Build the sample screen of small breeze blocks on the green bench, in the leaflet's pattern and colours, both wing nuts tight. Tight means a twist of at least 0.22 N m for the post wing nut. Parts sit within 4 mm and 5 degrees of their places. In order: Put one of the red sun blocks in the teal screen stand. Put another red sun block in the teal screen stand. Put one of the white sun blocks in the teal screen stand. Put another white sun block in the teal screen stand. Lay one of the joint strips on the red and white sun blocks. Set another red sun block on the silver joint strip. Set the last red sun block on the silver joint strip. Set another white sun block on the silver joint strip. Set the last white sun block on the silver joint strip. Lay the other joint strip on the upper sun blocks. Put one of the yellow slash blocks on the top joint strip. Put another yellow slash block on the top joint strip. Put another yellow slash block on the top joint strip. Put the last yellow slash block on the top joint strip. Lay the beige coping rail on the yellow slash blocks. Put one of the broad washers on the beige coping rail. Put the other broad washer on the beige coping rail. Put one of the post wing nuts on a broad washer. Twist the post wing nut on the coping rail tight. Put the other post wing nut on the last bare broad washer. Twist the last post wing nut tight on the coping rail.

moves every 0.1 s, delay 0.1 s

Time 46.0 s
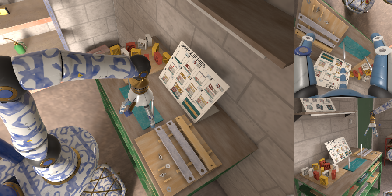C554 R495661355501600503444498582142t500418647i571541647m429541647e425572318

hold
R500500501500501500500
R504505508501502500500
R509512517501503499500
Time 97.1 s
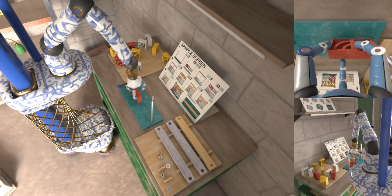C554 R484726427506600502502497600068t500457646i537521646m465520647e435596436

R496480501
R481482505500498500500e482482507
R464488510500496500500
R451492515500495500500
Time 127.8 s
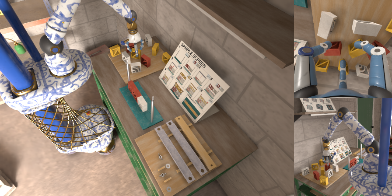C554 R478712509509600498484503599067t500458647i536520647m464521647e424593482

R453497510495508497500
R467507507497505498500
R482517503498503500500e492506516
R492519501
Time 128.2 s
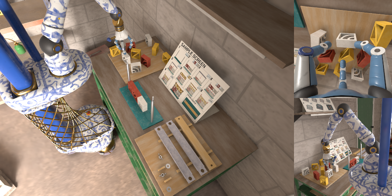C554 R460713512512599492494509599067t500458647i536520647m464521647e409588489

R498515501
R499508500500500500500
hold
hold
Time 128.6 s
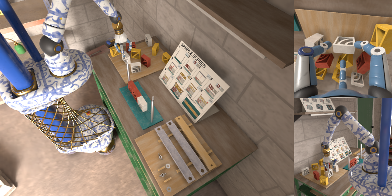C554 R459719512512599491495509599067t500458647i536520647m464521647e410591493

hold
hold
R501506501500499500500
R501511503
R500513502500499500500
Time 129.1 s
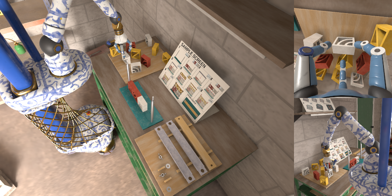C554 R459721512512599491494510599067t500458647i536520647m464521647e411592494

R500511501
R500509500
R500507500
R500504500
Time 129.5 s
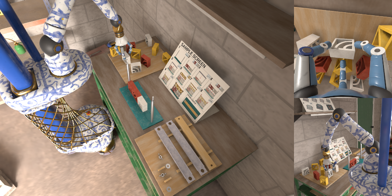C554 R459725513512599491493510599067t500458647i536520647m464521647e413595496

hold
R500500500
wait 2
Rt500509500i492496500m508496500
Rm511494500
Rt500508500m511494500
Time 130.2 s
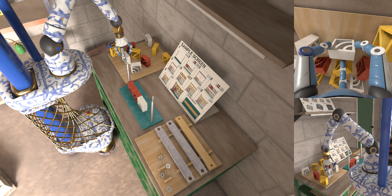C554 R459726513512599491493509599064t500460647i534520647m465520647e413596497

Ri497498500m511494500
hold
Ri498499500m510494498
Rt500502500i497499500m513492497
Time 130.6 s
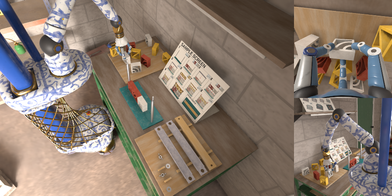C554 R459726513512599491493509599047t500467647i529516647m475514648e413596497

Ri496499500m514491495
Rt500504499i494500499m515490493
Rt500505498i492501498m515490493
Rt500506498i491503498
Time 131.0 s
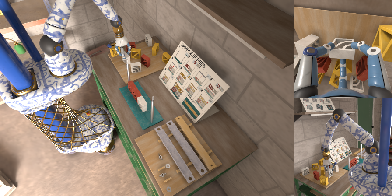C554 R459726513512599491493509599046t500467647i530515647m478513648e413596497

R500500500
R500498500
R500488500
R500475500
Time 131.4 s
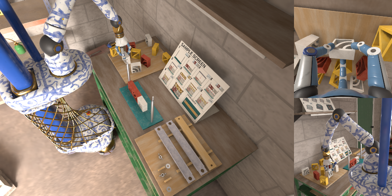C554 R459725513512599491493510599045t500467647i529515647m478513648e413595497

R500460500
R500449497
R496453481
R492464464
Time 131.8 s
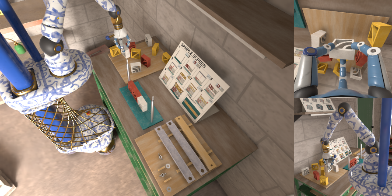C554 R459707512512599492493509599045t500467647i529516647m478513648e406586488

R490481449499501500500
R488495439499502500500
R486500435
R486501434500501501500
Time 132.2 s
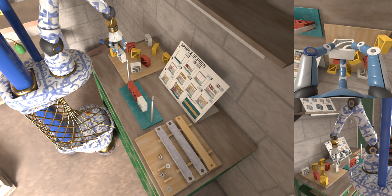C554 R454700488513599492495509599045t500467647i529516647m478513648e399577473

R490501434500502501500
R495501435
R502501434
R506502433498501500500
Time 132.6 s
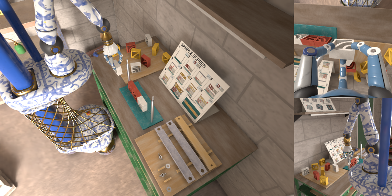C554 R451701459512599493496508600045t500467647i529516647m478513648e396573460

R506502433498502500500
R506501434499502500500
R513501435499502500500
R521502436
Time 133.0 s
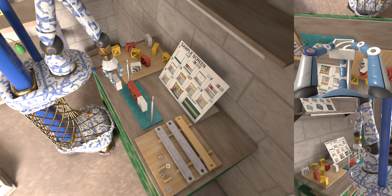C554 R454702430512599492498508600045t500467647i529516647m478513648e400574452

R524503437499501500500e533513482
R525502437499502500500e532515479
R525502437
R525503439499501500500
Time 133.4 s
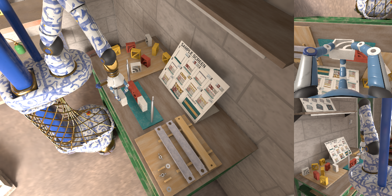C554 R465703403511599492500508600045t500467647i529516647m478513648e413579443

R528510452
R530518469499501499500
R531525488
R530529504
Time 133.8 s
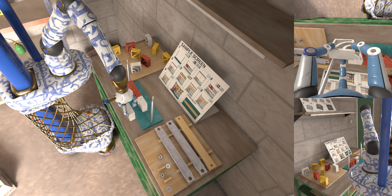C554 R477708385510599492501508600045t500467647i529515647m478513648e426589431

R528529511
R526525513499500499500
R522518511
R515511509
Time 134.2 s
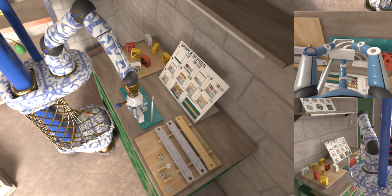C554 R489720390510599491502509600045t500467647i529516647m478513648e437599431

R507505505
hold
hold
R500499500
hold
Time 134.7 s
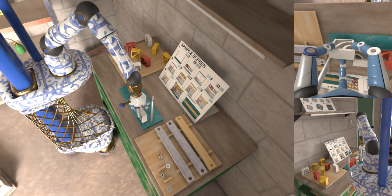C554 R492722391511599491502509600045t500467647i529516647m478513648e440602431

hold
R505501502499501501500
R509502504499501502500
R510501506
R509499505e506505509
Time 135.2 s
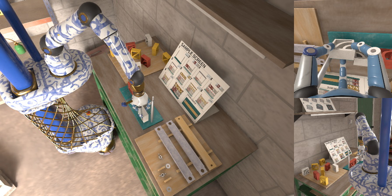C554 R494723393509599490502510599045t500467647i529516647m478513648e442604433

R509499505e506505509
R509500506e504504505
R509499506e503503504
R509500506e504504504
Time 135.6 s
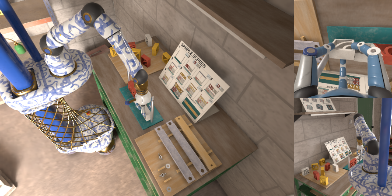C554 R499723395509599490502510599045t500467647i529516647m478513648e444606436

R507503504e504505502
R504505502e503505500
R502505501e503504500
R501505501e502503499
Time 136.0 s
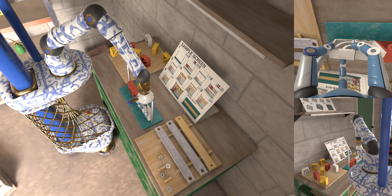C554 R501725396509599490502510599045t500467647i529516647m478513648e446608437

R500503500
hold
hold
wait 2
R500501500t500501500i499500500m502499499
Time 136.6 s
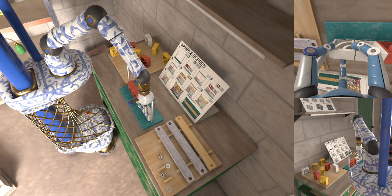C554 R501726397509599490502510599045t500467647i529516647m478513648e446609437

Rt500501500i499500500m501500500
Rt500499500i501501500m499500500
R500500500t500498500i502501500m499500500
Rt500497500i502502500m499500500
Rt500497500i503502500m498501500
Rt500491500i506505500m491505499
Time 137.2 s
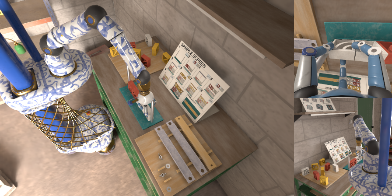C554 R501726397509599490502510599050t500465647i531516647m475514648e446609437

Ri506505500m488507499
Rt500495500i504503500m491505499
Rt500501500i501501500m496503499
R500496500t500502500
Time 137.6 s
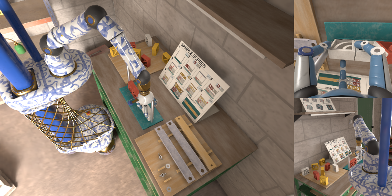C554 R501726397509599490502510599067t500457647i536521647m465520648e446609437

R500488500m500500499
R495483499
R486482495
R476486491
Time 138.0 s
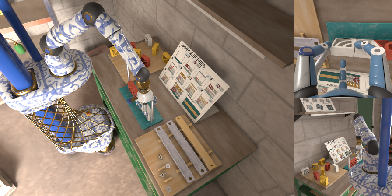C554 R500721396509599490502510599066t500459647i536521647m465520647e444606437

R465490487
R461493485
R465494487
R473496490
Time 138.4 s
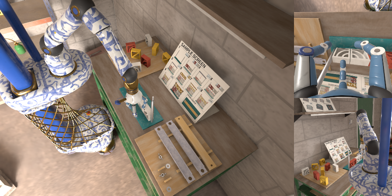C554 R485717390510599490502510599066t500459647i536521647m465520646e436597434

R482497494
R489498496
hold
hold
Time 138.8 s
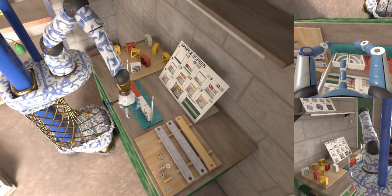C554 R478716388510599490502510599066t500459647i536521647m465520646e431594431

R500500500
hold
B499499500
B498494500
B495487500
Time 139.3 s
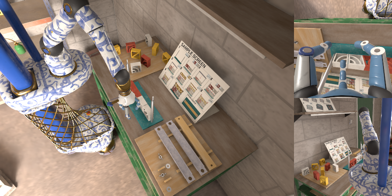C554 R478716387509599490502510599066t500459647i536521647m465520646e431594431

B492481500
B489475500
B487470500
B486466500
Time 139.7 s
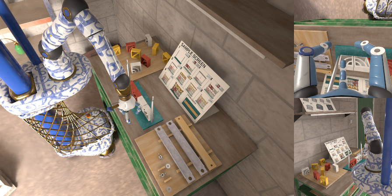C554 R478715379509599490502510599066t500459647i536521647m465520646e432594422

B485462500
B484460501
B483460501
B483461500
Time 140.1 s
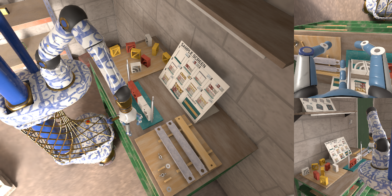C554 R481716361509599490502510599066t500459647i536521647m465520646e434594405

B484463500
B486467500
B488471500
B490476500
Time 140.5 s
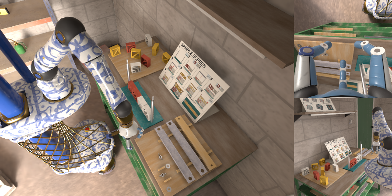C554 R482716344509599490502510599066t500459647i536521647m465520646e436594387

B493483500
B496489500
hold
hold
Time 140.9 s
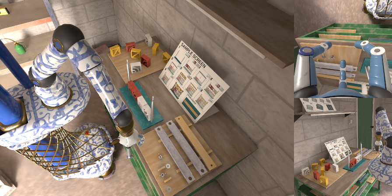C554 R483716335509599490502510599066t500459647i536521647m465520646e437594379

hold
hold
R502500500
R511501500501500500500t500497500i502501500m497502500
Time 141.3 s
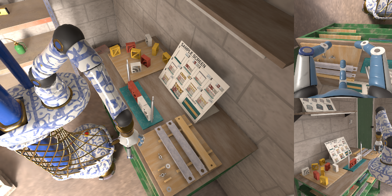C554 R484716335509599490502510599066t500459647i536521647m465520646e437594379

R524502500502500501500
R539503499503500501500
R551504500504500500500
R559505500505500500500
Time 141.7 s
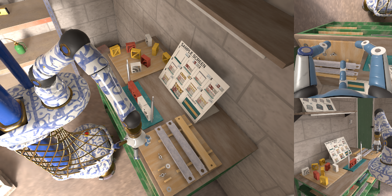C554 R494716335508599493502507600071t500456647i537522647m462522646e442599378

R563506500505500501500
R562506499504500501500
R555507499504500500500
R538515500503500499500
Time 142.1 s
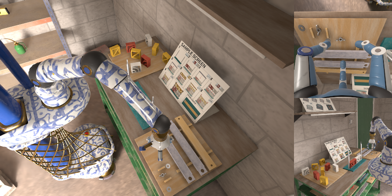C554 R520719336505600500502500600072t500456647i538522647m462522646e455619373

R520524501502500498500
R509523500
R503517499
R500510500
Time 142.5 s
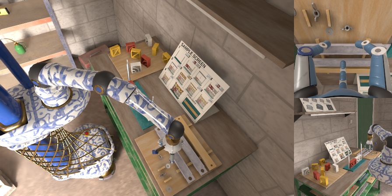C554 R531727336505600503502496600072t500456647i538522647m462522646e460637369

hold
hold
hold
hold
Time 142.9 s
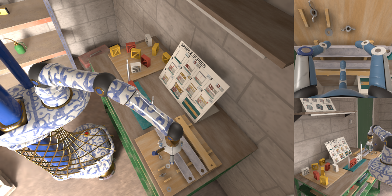C554 R532729336506600503502496600072t500456647i538522647m462522646e460638369

R503505504t500501500i499500500m501499500
R505510507
R503513505
R501512502
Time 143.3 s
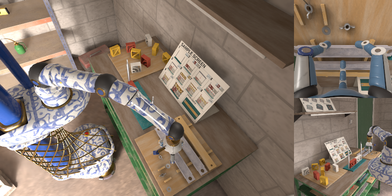C554 R533732338506600503502496600070t500457647i537522647m463522646e461641369

R500511501
R500509500
hold
R500501500
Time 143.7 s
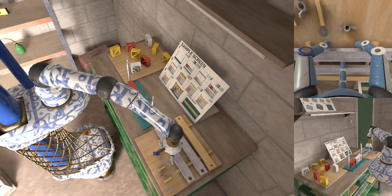C554 R533737338506600503502496600070t500457647i537522647m463521646e461644369

hold
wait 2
Rt500505500i496497500m511494501
hold
Rm511494500
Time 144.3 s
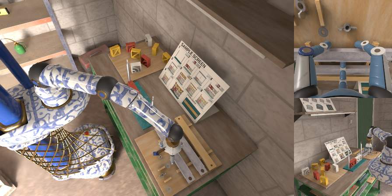C554 R533737338506600503502496600064t500459647i535521647m467519647e461644369

Rt500502500m513493498
Rt500502500i498499500m514492497
Rt500504499i496499499m515491495
Rt500505499i493500499m516490494
